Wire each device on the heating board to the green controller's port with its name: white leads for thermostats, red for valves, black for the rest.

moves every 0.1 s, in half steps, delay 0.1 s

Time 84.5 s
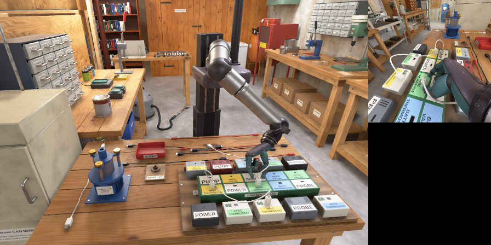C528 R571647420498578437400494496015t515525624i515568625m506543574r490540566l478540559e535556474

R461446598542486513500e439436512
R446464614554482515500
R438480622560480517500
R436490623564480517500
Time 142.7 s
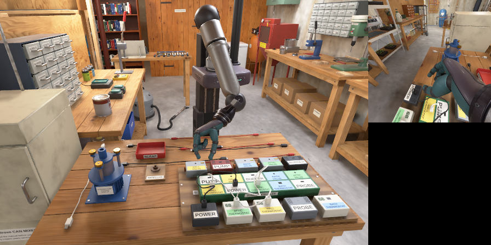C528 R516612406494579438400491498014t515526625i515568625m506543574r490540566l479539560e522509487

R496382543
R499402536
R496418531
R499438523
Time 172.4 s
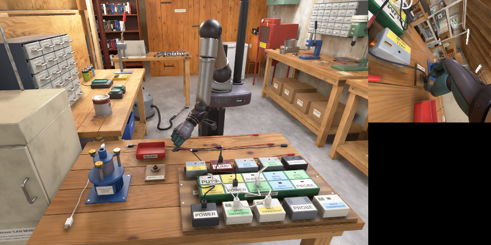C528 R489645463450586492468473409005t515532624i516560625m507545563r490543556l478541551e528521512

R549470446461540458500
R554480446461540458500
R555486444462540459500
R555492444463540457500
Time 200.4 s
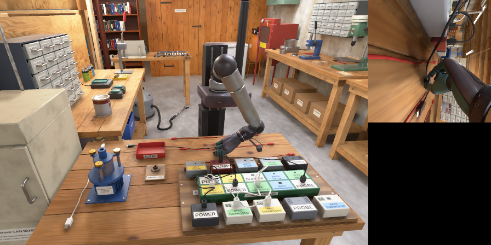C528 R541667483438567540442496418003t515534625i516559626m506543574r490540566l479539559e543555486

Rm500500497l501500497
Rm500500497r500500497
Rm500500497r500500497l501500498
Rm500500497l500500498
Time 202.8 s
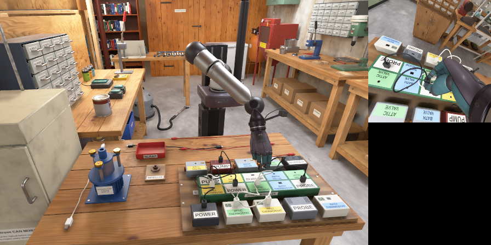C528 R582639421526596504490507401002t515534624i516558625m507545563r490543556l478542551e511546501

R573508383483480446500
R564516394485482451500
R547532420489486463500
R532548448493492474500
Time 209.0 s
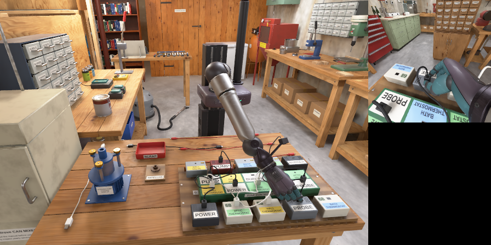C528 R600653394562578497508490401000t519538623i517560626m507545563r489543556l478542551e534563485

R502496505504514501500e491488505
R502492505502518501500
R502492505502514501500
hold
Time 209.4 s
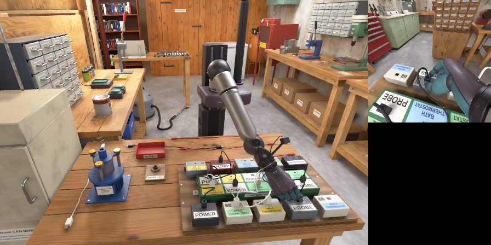C528 R600653393561579495503491400000t517538623i516560626m507545562r489543556l478542551e536560485

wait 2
Rt504532484i507465481
Rt502516494i503482493
Rt500499500i500501500
Rt500498500i500502500
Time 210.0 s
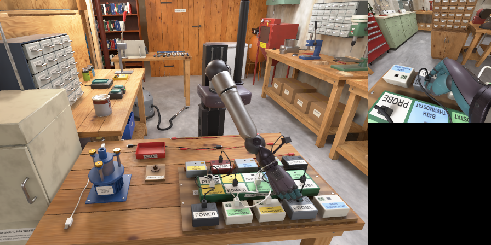C528 R600653394561579494501492400000t516537623i516560626m507545562r489543556l478542551e534560485

Rt500496500i499504500
Rt500492500i500507499m500499503r500499502l501499502
Rt500491500m500499504r500499504l500499503
Rt499494501i500503500m500499508r501497505l501498505
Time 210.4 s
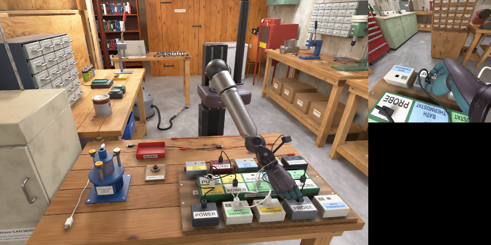C528 R600652394561579494501492400007t516533623i515564626m507545563r489543556l478542552e534560486

Rm500499507r500499506l500499503
Rm499500506r500500504l501498504
Rm499500502r500500504
R492488503m500500502l501499503
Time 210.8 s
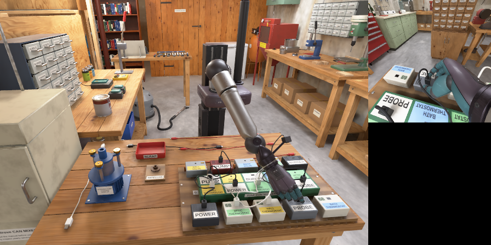C528 R600652394561579494501492400014t515527624i515568626m507543571r490541563l478540556e534560486

R481470505m500500502
R464444509501502503500r500500501
R447420513502504505500
R435400523507510509500
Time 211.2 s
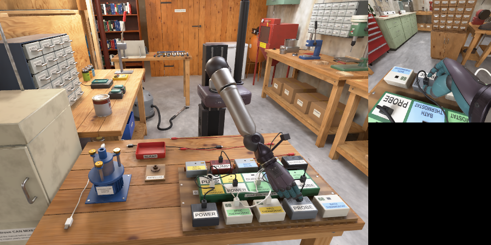C528 R598648394561579494501492400014t515527624i515568626m506543574r490540565l479539559e534556487

R424388534511514515500
R411392546516518519500
R396404555517518522500
R380428562520520521500
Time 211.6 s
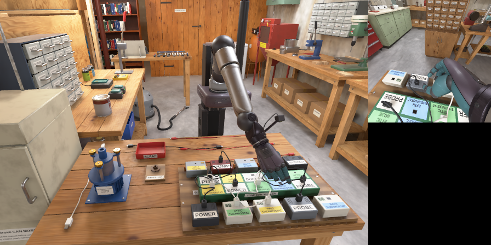C528 R586631399554584494494497400014t515527624i515568626m506543574r490540566l479539559e542534496

R370454567520520521500e549430561
R365476569520520521500e534450550
R364490571517520522500e523462539
R363496573517518522500e516470535
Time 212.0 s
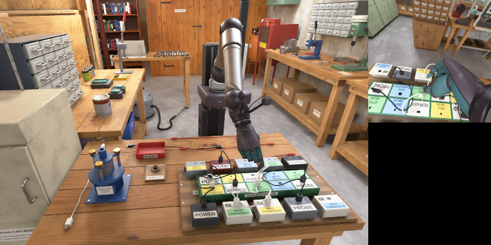C528 R564622410543590498482506402014t515527624i515568626m506543574r490540566l479539559e551520508

R363500573517518522500
R363500573519518523500
R363500573520520521500
R363498573520520521500
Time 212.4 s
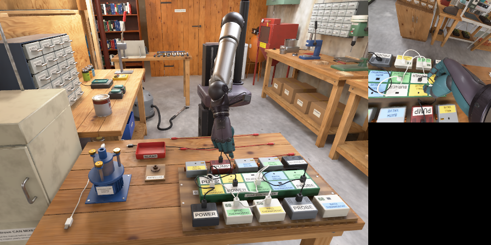C528 R541621422532595503470513405014t515527624i515568626m506543574r490540566l479539559e553515513

R363498573518520520500
R364498571517518522500
R364500571517518522500
R366500571517518522500
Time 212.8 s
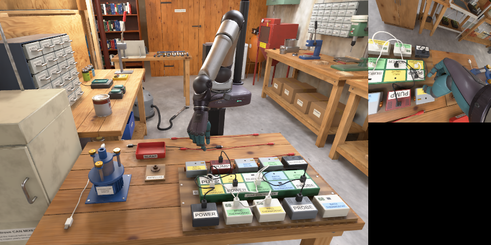C528 R517621434521597510457518411014t515527624i515568626m506543574r490540566l479539559e553514515

R364500571517520522500
R364498571517520522500
R365498569517520522500e492522471
R365500569518518520500e489528468
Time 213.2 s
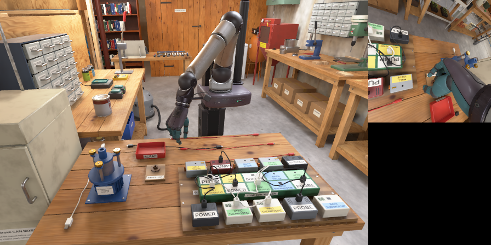C528 R493622446510598518445521419014t515527624i515568626m506543574r490540566l479539559e551515513

R364500571518518520500e482532465
R364500571519520523500e475534464
R366498571517520522500e469538464
R365500569517520522500
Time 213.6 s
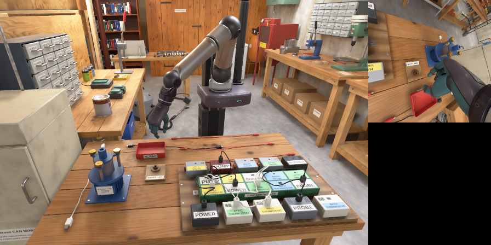C528 R470622459502596528434522428014t515527624i515568626m506543574r490540566l479539559e548520508

R364500571517518522500
R364500571517518522500
R364500571517520522500
R366500571517520522500
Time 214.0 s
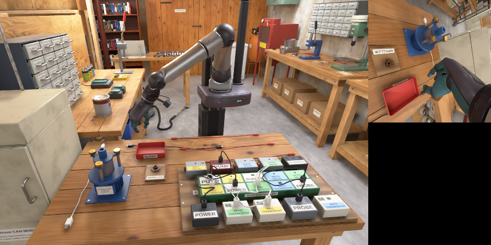C528 R446622471493592538424520439014t515527624i515568626m506543574r490540566l479539559e541527502

R366500571517520522500
R366502571517518522500
R365508569517518522500
R367522568517518522500
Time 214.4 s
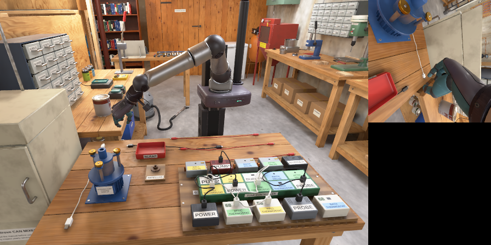C528 R423622483488587548415516450014t515527624i515568626m506543574r490540566l479539559e530538497

R373542565517520522500
R386568560517520522500
R399592554517518522500
R415606546515518521500
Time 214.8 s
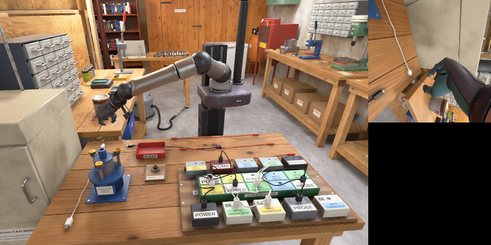C528 R400627495484579559408510462014t515527624i515568626m506543574r490540566l479539559e516556494

R429608536514516519500
R448600527511512515500
R467588519508508512500e467606519
R482570512e479580515
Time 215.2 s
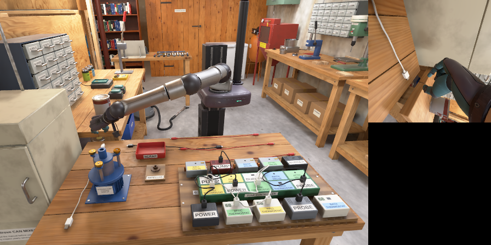C528 R387645501482572567404503472014t515527624i515568626m506543574r490540566l479539559e505580495

R493552506502502505500
R499532504
hold
hold
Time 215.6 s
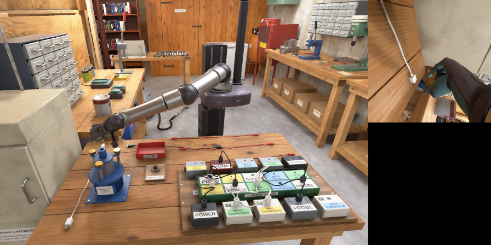C528 R384656503481569570403500474014t515527624i515568626m506543574r490540566l479539559e502591497

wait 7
R504498501
hold
hold
hold
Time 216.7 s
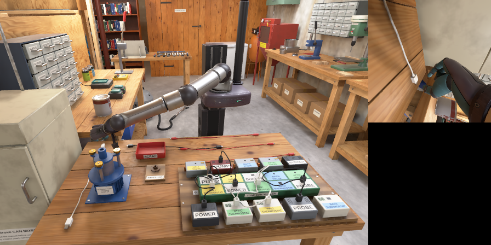C528 R384656503481569569403500474014t515527624i515568626m506543574r490540566l479539559e502592497

R501500503
R501516503498500499500
R500536504
R500548504
R501550503
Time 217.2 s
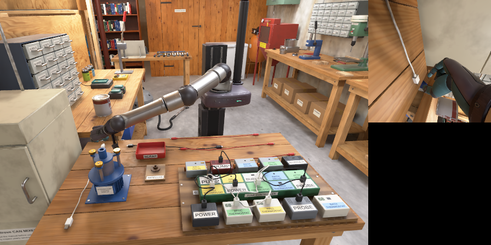C528 R384659503481570569403500474014t515527624i515568626m506543574r490540566l479539559e502593498

R501538503
R501526503
R501512503
hold
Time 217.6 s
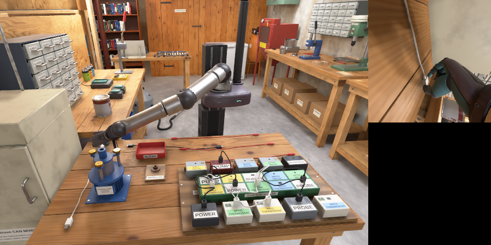C528 R384666503481570569403500474014t515527624i515568626m506543574r490540566l479539559e500598500

hold
hold
Rt500505500i500495500
hold
Rt500505500i500494500
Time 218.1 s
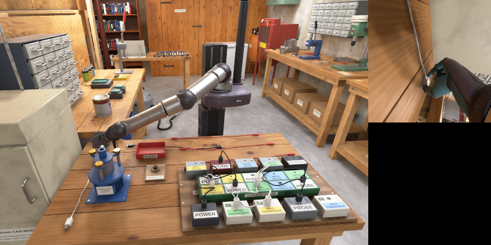C528 R384667503481570569403500474013t515527625i515567626m506543574r490540566l479539559e500599500

Rt500505500i500494500
Rt500505500i501494500
Rt500503499i501495499
Rt501509496i502490496m500500498r500500498l500501498
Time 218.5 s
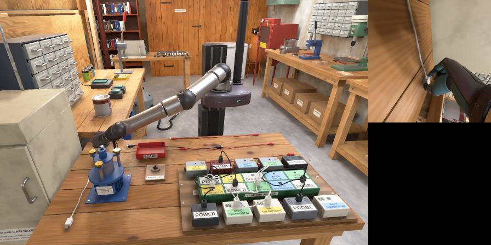C528 R384667503481570569403500474006t515532625i515562626m506543574r490540566l479539559e500599500

Rt501515495i502485494m500500497r500500497l501500497
Rt502517494m500500497l501501497
Ri502486495m500500497r500500497l501501497
Rm500500497r500500497
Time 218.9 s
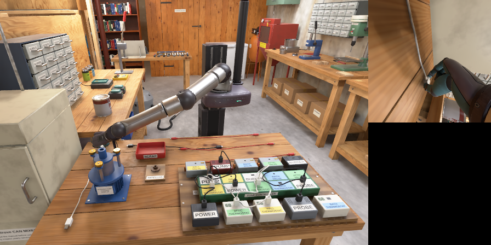C528 R384667503481570569403500474004t515532624i516560625m506544572r490540563l479539557e500599500

R502494501m500500497l500500498
R502490501t502516495m500500497r500500497l500500498
R501480503
R502464505m500500497r500501497l500501498
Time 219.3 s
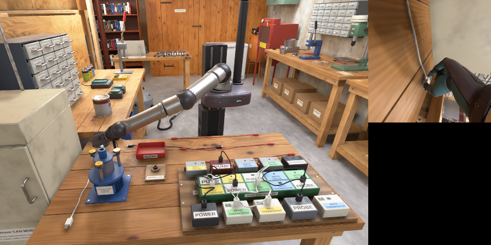C528 R384666503481570569403500474004t515533624i516560625m506544568r490540560l479540554e500598500

R501440513497500501500
R499414523496500500500m500500497l500501498
R498392538492502499500r500501499
R499376547488502497500
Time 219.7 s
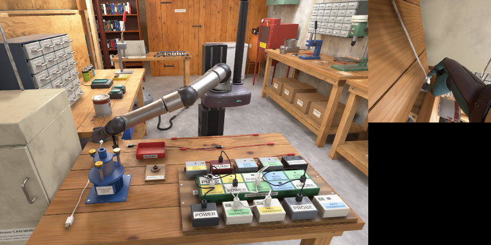C528 R384658504481571568404499474004t515533624i516560625m506544565r490541557l478541552e502591497

R498368553486500497500m500501498r499501499
R497366555484500496500
R497366557484500496500e498376527
R497366557484500496500e499382536
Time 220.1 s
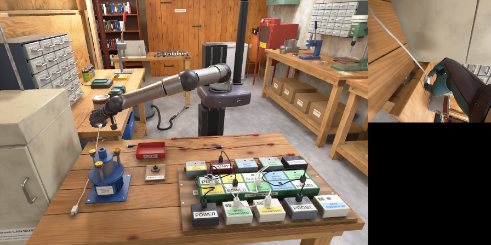C528 R383637512482576563403499474005t515533624i516560625m506545563r490542556l478541551e503571497

R497364557486500497500
R497364557486500497500
R499364558486502497500
R500364554484500496500
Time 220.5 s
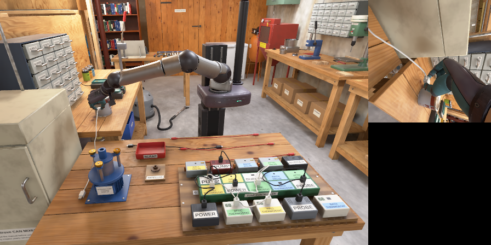C528 R382614521484581556403499474005t515533624i516560625m506545562r490542556l478541551e503551504

R507362546484500496500
R517364533484500496500
R538376502484500496500
R559394470484500496500
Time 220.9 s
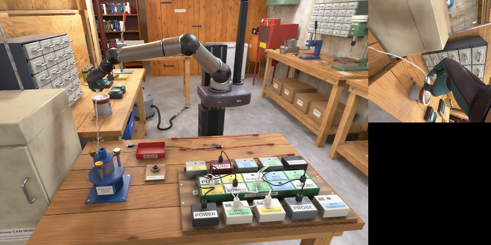C528 R383591529486586548403499474005t515533624i516560625m506545562r490542556l478541551e504534514

R577424436484500496500e568454491
R586452414486502497500
R589474400486502497500
R591484396486502497500
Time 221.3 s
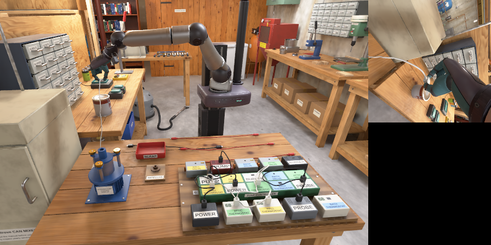C528 R394577520488591540403498475005t515533624i516560625m506545562r490542556l478541551e515525515

R591490396484500496500
R591490396484500498500
R591492396484500498500
R591492396484500498500
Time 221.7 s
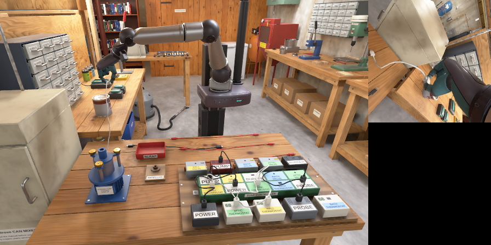C528 R410575501489594532403497475005t515533624i516560625m506545562r490542556l478541551e528522511

R591492396484500496500
R591494396484500496500
R594494400486500497500t503516495r500501499e567504484
R599494404486502499500
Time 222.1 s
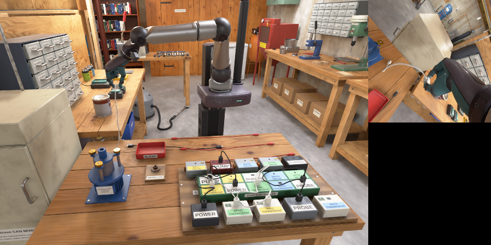C528 R425574482491597523403497476005t515533624i516560625m506545562r490542556l478541551e540520509

R606494413484502498500
R613494427484500498500
R625496451484500498500
R633498475484500498500
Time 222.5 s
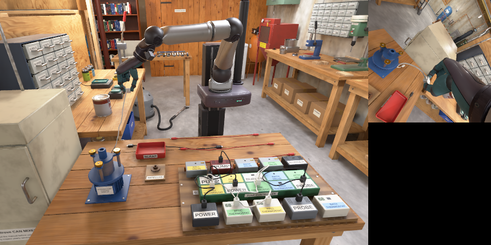C528 R442573466492599514403495477005t516532624i516560625m506545562r490543556l478541551e552520507

R637500501484500498500e611472555
R638504521486500497500
R637504535486500497500
R628506540486500497500
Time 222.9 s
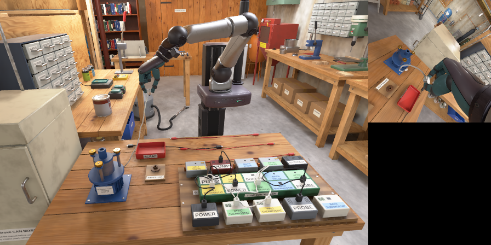C528 R465574463492600505403494477005t516532624i516560625m506545562r490543556l478541551e571516516

R590504534490500498500
hold
hold
hold
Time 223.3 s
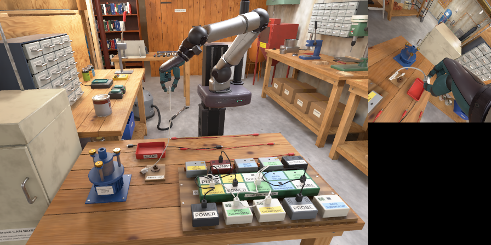C528 R483574468493600498403493477005t516532624i516560625m506545562r490543556l478541551e585512528

hold
hold
hold
hold
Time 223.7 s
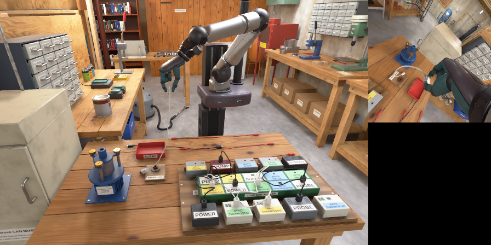C528 R483574468494600499403493478005t516532624i516560625m506545562r490543556l478541551e585512528

R497500501
hold
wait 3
Re488486514
Re472472532
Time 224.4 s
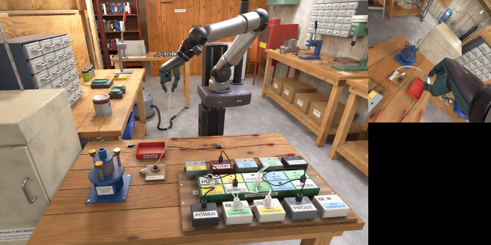C528 R483575468494600499403493477005t516532624i516560625m506545562r490543556l478541551e584512528

Re459462544
Re454462546
Re450464545
Re448468544
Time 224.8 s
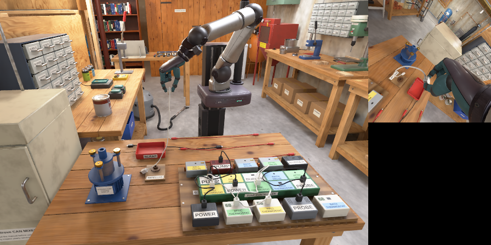C528 R483575468494600499403494478005t516532624i516560625m506545562r490543556l478541551e579507534

Re449472542
Re450476540
Re450478538
Re451480536
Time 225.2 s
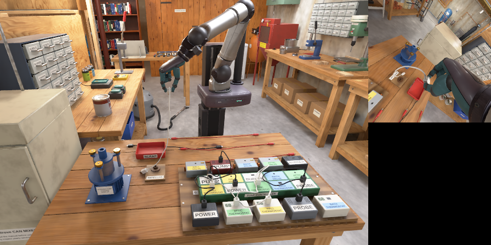C528 R483575468494600499403493477005t516532624i516560625m506545562r490543556l478541551e570502541

Re452484533
R512500509498500499500e460484540
R551502523494500500500e468482575
R595502536487500499500e460480616
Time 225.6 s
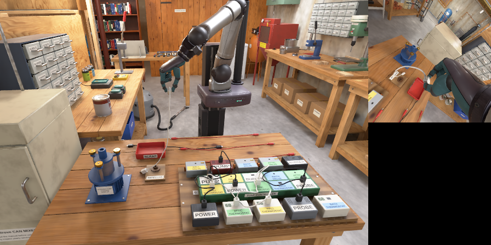C528 R484575469494600498403493478005t516532624i516560625m506545562r490543556l478541551e562499547

R626504546486500499500
R633506551486500499500
R631508550486502499500
R629508549486502499500
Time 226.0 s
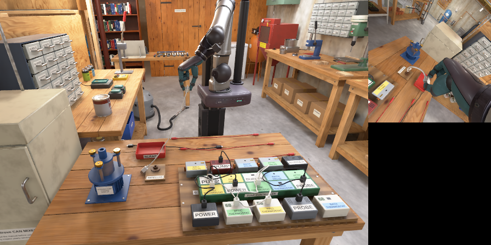C528 R504575476494599490403492478005t516532624i516560625m506545562r490543556l478541551e553496568

R632506548484502498500
R633506549486500499500
R635506550486500499500
R633506549486502497500
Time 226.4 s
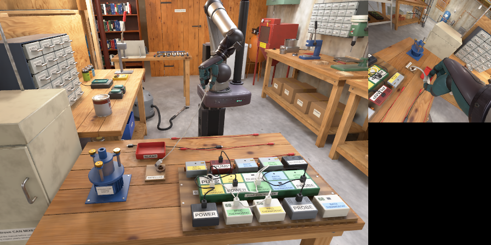C528 R527576483494598480403490480005t516532624i516560625m506545562r490543556l478541551e539498582

R633508549486502497500
R633508549486502497500
R634510547486500499500
R636514542487500499500
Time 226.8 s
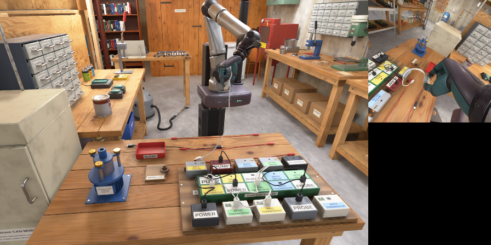C528 R550577491495596471402489482005t516532624i516560625m506545562r490543556l478541551e535499583

R637520529488502497500
R634526508488502497500
R620538475486502497500
R600550439486500499500
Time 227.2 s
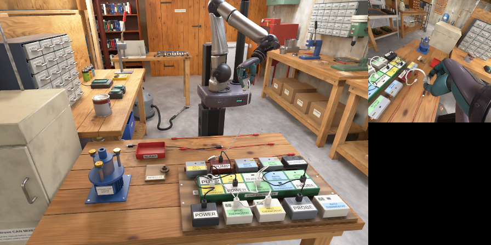C528 R573580494495593463402487483005t516532624i516560625m506545562r490543556l478541551e543497575

R571556408486500499500e624502420
R546560389486500499500e621512423
R529558380486502499500
R519558376486502499500
